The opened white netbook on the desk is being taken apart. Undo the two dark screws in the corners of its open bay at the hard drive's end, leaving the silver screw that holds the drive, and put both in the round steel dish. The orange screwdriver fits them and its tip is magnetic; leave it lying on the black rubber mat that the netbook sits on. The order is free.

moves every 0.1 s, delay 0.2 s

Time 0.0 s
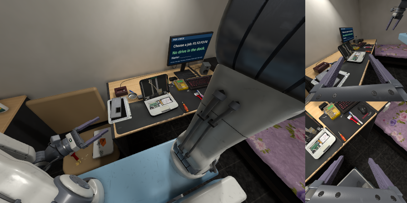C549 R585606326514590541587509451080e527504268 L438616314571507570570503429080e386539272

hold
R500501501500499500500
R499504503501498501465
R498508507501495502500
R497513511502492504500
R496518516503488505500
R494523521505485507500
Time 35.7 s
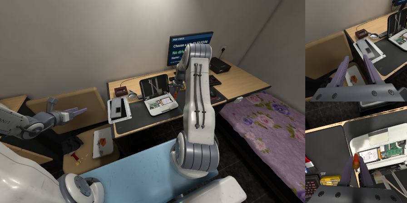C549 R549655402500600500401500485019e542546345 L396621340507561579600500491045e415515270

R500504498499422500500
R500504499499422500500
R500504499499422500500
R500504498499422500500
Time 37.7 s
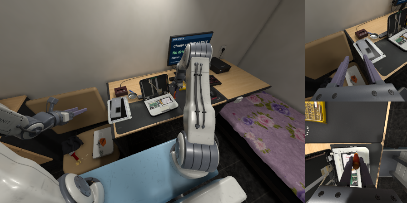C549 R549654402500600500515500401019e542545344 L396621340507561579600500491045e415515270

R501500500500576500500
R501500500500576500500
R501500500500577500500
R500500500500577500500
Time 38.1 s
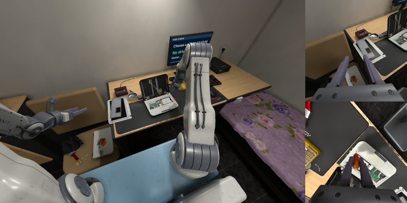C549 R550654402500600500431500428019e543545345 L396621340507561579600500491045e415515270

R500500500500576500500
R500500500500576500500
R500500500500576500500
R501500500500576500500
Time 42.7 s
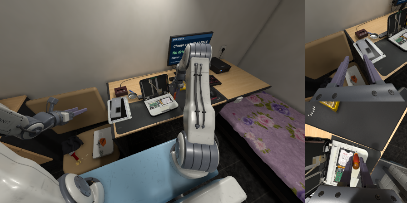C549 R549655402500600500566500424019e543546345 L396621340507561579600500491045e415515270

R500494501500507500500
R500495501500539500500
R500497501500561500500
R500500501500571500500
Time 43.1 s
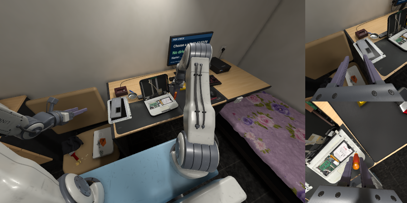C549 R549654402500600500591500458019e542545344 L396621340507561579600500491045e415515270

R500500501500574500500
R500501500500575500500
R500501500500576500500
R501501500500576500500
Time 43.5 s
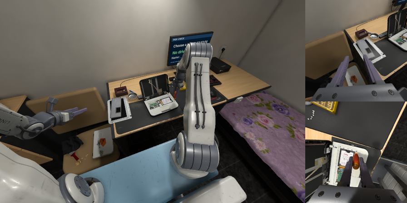C549 R549654402500600500544500410019e543545344 L396621340507561579600500491045e415515270

R501501500500576500500
R501500500499576500500
R500500500499576500500
R500500500499577500500
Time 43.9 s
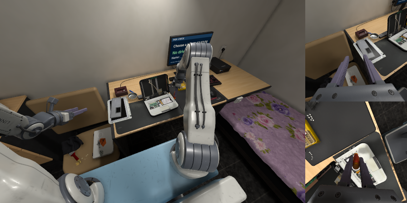C549 R549654402500600501465500406019e543545344 L396621340507561579600500491045e415515270

R500500500500577500500
R501500500500576499500
R501500500500576499500
R501500500500576500500
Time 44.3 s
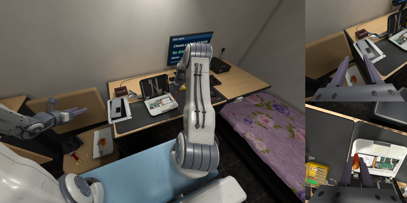C549 R550654402500600500408500461019e543546345 L396621340507561579600500491045e415515270

R500500500500576500500
R500500499500576500500
R500500499500576500500
R500500499500577500500
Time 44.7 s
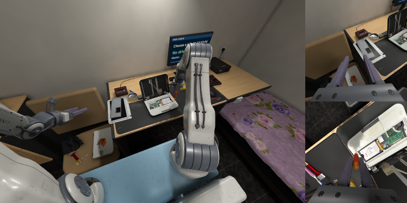C549 R550654402500600500408500540019e543546345 L396621340507561579600500491045e415515270

R500500500500577500500
R500500500500577500500
R500501500500576500500
R500502499500572500500
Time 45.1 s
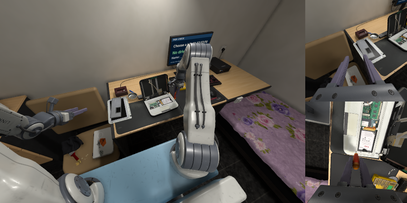C549 R550655402500600500467500594019e543546345 L396621340507561579600500491045e415515270

R500504498500553500500
R500506498500532500500
R500505498
hold
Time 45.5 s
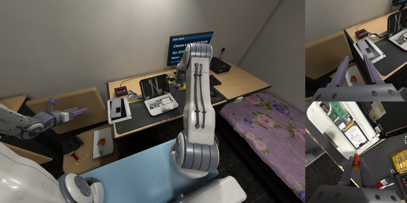C549 R550655402500600500541500591019e543546345 L396621340507561579600500491045e415515270

hold
hold
hold
hold
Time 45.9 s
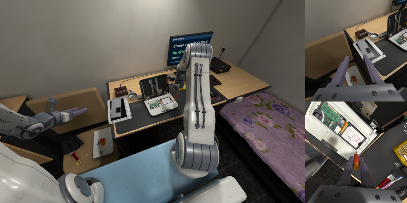C549 R550655402500600500552500585019e543546345 L396621340507561579600500491045e415515270

R499505499500495500500
R499504499500477500500
R499504499500454500500
R500504499499436500500
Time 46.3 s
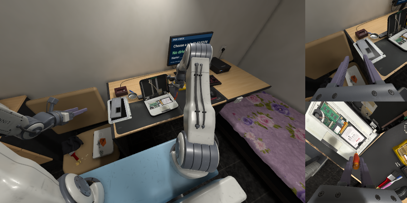C549 R550655402500600500552500586019e543546345 L396621340507561579600500491045e415515270

R500504499499427500500
R500504499499424500500
R499504499500423500500
R499504499499423500500
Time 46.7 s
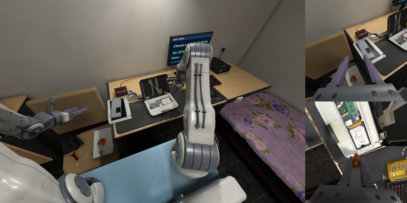C549 R550655402500600500490500600019e543546345 L396621340507561579600500491045e415515270

R499504499499423500500
R499504499499422500500
R499504499499422500500
R499504499499422500500
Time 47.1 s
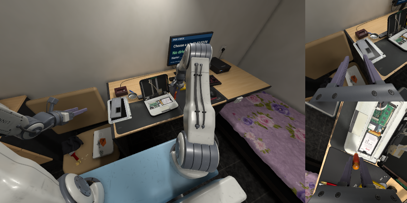C549 R550655402500600501421500562019e543546345 L396621340507561579600500491045e415515270

R499504499499422500500
R499504499499422500500
R499504498499423500500
R499504498500423500500
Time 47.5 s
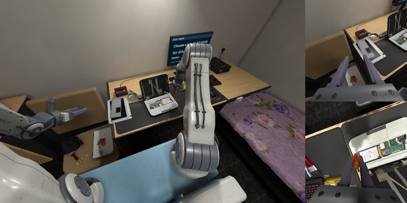C549 R550655402500600500401500485019e543546345 L396621340507561579600500491045e415515270

R500504498500423500500
R500504498499422500500
R500504498499422500500
R500504498499422500500
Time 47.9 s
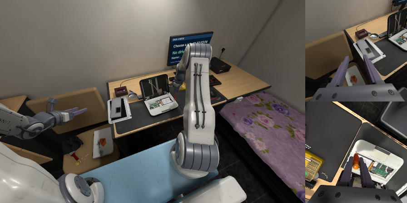C549 R549655402500600501435501424019e542546345 L396621340507561579600500491045e415515270

R500504498500422500500
R500504498500422500500
R500504498500422500500
R500504499500423500500
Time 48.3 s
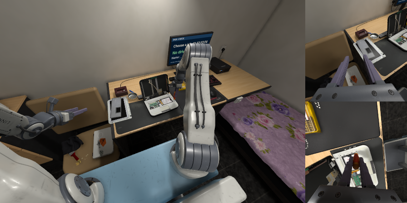C549 R549655402500600500511500401019e543546345 L396621340507561579600500491045e415515270

R500503499500426500500
R500499500500445500500
R500495501500471500500
R500494501500508500500
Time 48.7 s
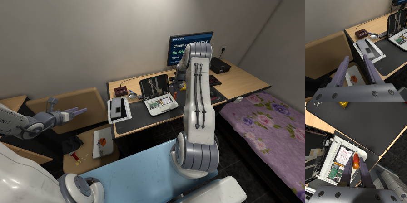C549 R549655402500600500579500439019e543546345 L396621340507561579600500491045e415515270

R500494501500539500500
R500497501500560500500
R500500501500570500500
R500501501500574500500
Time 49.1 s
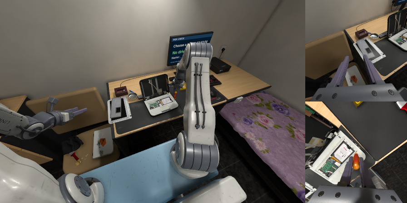C549 R549654402500600500585500447019e542545344 L396621340507561579600500491045e415515270

R500501501500576500500
R500501500500576500500
R501501500500576500500
R501501500499576500500
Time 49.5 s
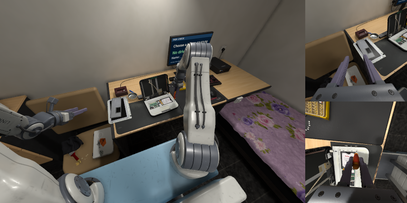C549 R549654402500600500515500401019e542545344 L396621340507561579600500491045e415515270

R501500500499576500500
R501500500500576500500
R500500500500576499500
R500500500500577500500
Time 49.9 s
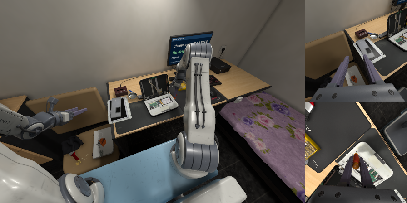C549 R550654402500600500439500421019e543546345 L396621340507561579600500491045e415515270

R500500500500577500500
R501500500500577500500
R501500500500576500500
R501500500500576500500
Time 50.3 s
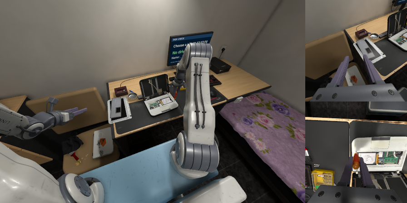C549 R550654402500600500402500481019e543546345 L396621340507561579600500491045e415515270

R500500499500576500500
R500500499500576500500
R500500499500576500500
R500500500500576500500
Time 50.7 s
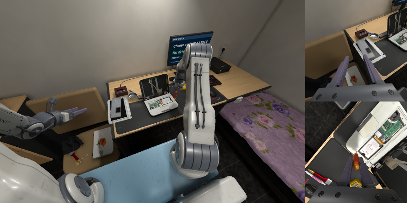C549 R550654402500600500419500558019e543546345 L396621340507561579600500491045e415515270

R500500499500576500500
R500501499500576500500
R500502499500573500500
R500504499500554500500
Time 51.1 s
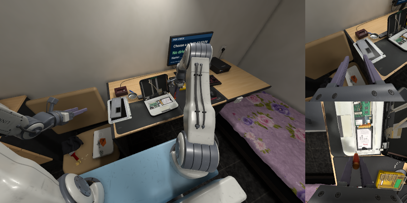C549 R550655402500600500486500599019e543546345 L396621340507561579600500491045e415515270

R499506498500532500500
hold
hold
hold
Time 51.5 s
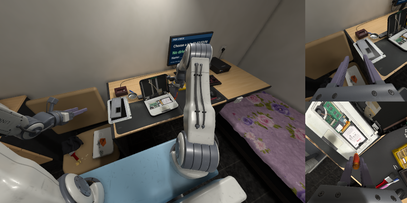C549 R550655402500600500548500588019e543546345 L396621340507561579600500491045e415515270

hold
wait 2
R500505499499496500500
R500504499499477500500
R500504499499455500500
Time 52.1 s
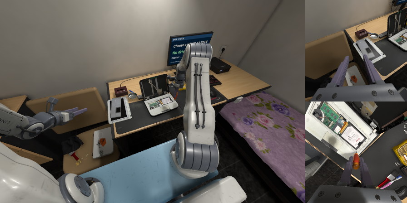C549 R550655402500600500552500585019e543546345 L396621340507561579600500491045e415515270

R500504499500436500500
R500504499500427500500
R500504499500424500500
R500504499499423500500
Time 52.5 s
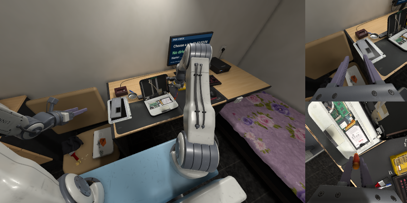C549 R550655402500600500520500598019e543546345 L396621340507561579600500491045e415515270

R500504499499423500500
R499504499499422500500
R499504499499422500500
R499504499499422500500
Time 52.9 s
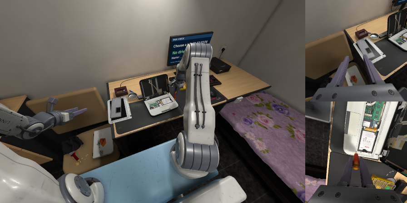C549 R550655402500600501444500583019e543546345 L396621340507561579600500491045e415515270

R499504499499422500500
R499504499499423500500
R499504499499423500500
R499504499499423500500
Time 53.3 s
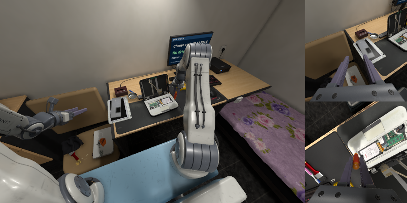C549 R550655402500600501401500515019e543546345 L396621340507561579600500491045e415515270

R500504498500422500500
R500504498500422500500
R500504498500422500500
R500504498500422500500
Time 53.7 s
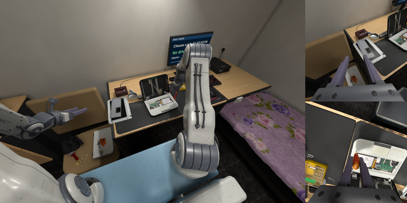C549 R549655402500600500421500439019e543546345 L396621340507561579600500491045e415515270

R500504498500422500500
R500504498500422500500
R500504499500423499500
R500504499500423499500
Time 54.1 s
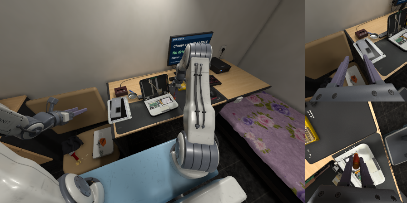C549 R549655402500600501490500400019e543546345 L396621340507561579600500491045e415515270

R500504499500422499500
R500503499500426500500
R500499500500445500500
R501495501500471500500
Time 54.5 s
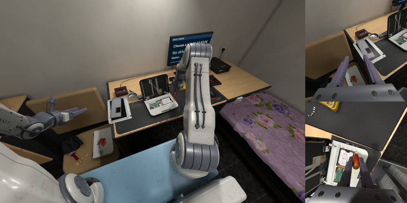C549 R549655402500600500565500424019e542546345 L396621340507561579600500491045e415515270

R500494501500507500500
R500494501500538500500
R500497501500560500500
R500500501500571500500
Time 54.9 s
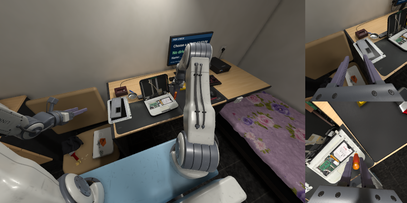C549 R549654402500600500591500458019e542545344 L396621340507561579600500491045e415515270

R500501501500575500500
R500501501500576500500
R500501501500576500500
R500501500500576500500
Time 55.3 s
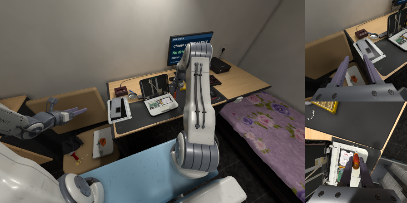C549 R549654402500600500535500406019e542545344 L396621340507561579600500491045e415515270

R501501500500576500500
R501500500500576500500
R501500500500576500500
R500500500500576500500
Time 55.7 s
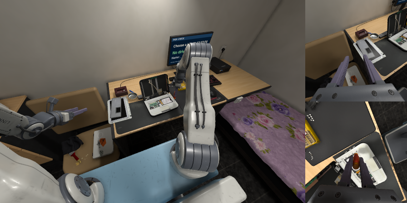C549 R549654402500600500465500406019e542545345 L396621340507561579600500491045e415515270

R500500500500576500500
R500500500500576500500
R501500500500577500500
R501500499500577500500
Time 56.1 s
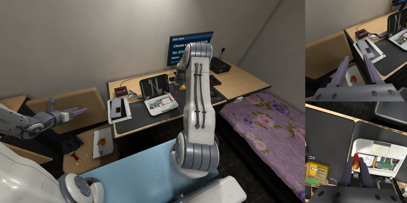C549 R550654402500600500404500470019e543545345 L396621340507561579600500491045e415515270

R501500499500577500500
R500500499500576500500
R500500500500576500500
R500500499500576500500
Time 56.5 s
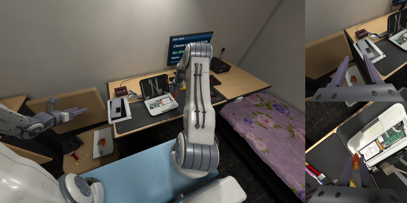C549 R550654402500600500409500541019e543545345 L396621340507561579600500491045e415515270

R500500499500576500500
R500500499500576500500
R500500500500576500500
R500501500500573500500
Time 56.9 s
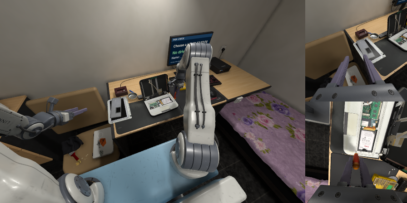C549 R550654402500600500467500594019e543546345 L396621340507561579600500491045e415515270

R500504499500554500500
R500506498
R500506498
hold
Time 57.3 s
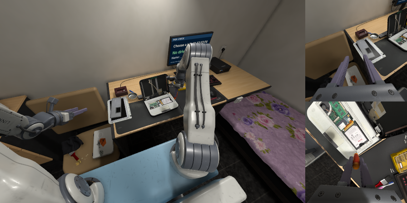C549 R550655402500600500545500589019e543546345 L396621340507561579600500491045e415515270

hold
R499505499500500500500
hold
hold
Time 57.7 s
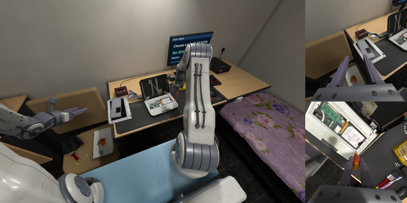C549 R550655402500600500551500586019e543546345 L396621340507561579600500491045e415515270

R500504499500477500500
R500504499500454500500
R500504499500435500500
R500504499499427500500
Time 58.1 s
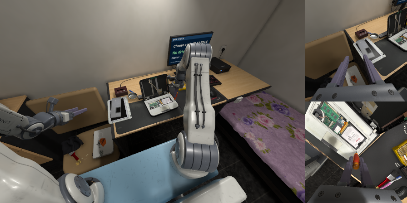C549 R550655402500600500544500590019e543546345 L396621340507561579600500491045e415515270

R500504499499424500500
R500504499499423500500
R500504499499423500500
R499504499499422500500
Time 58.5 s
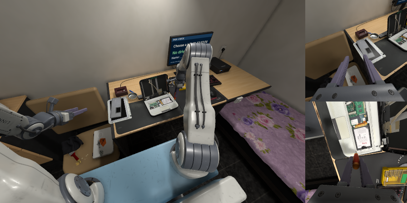C549 R550655402500600501471499596019e543546345 L396621340507561579600500491045e415515270

R499504499499422500500
R499504499499422500500
R499504499499422500500
R499504499499422500500
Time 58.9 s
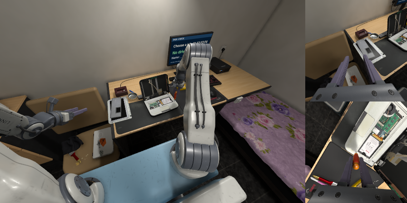C549 R550655402500600501415500553019e543546345 L396621340507561579600500491045e415515270

R499504499500422500500
R500504498500422500500
R500504498500423500500
R500504498500423500500
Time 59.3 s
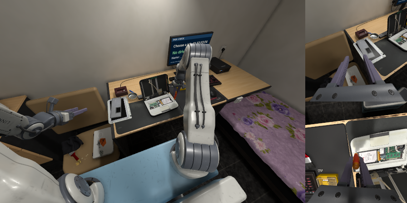C549 R549655402500600500406500465019e543546345 L396621340507561579600500491045e415515270

R500504498499423500500
R500504498500422499500
R500504499500422499500
R500504498500422499500
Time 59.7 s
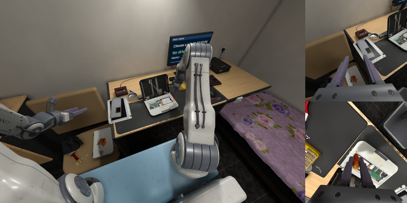C549 R549655402499600500460500408019e543546345 L396621340507561579600500491045e415515270

R500504499500422500500
R500504499500422500500
R500504499500422500500
R500503499500426500500
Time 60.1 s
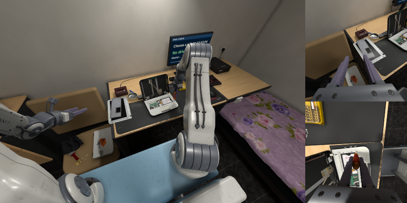C549 R549655402500600500530500405019e543546345 L396621340507561579600500491045e415515270

R500499500500445500500
R500495501500471500500
R500494501500507500500
R500494501500539500500
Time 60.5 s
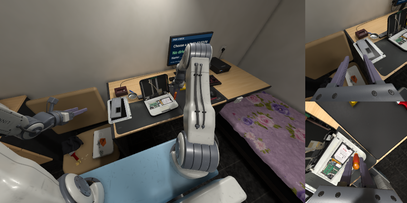C549 R549655402500600500588500452019e543546345 L396621340507561579600500491045e415515270

R500497501500560500500
R500499501500571500500
R500500501500574500500
R500501500500576500500
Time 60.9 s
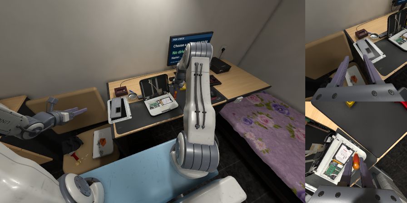C549 R549654402500600500568500427019e542545344 L396621340507561579600500491045e415515270

R500501500500576500500
R500501500500576500500
R501501500499576500500
R501501500499576500500
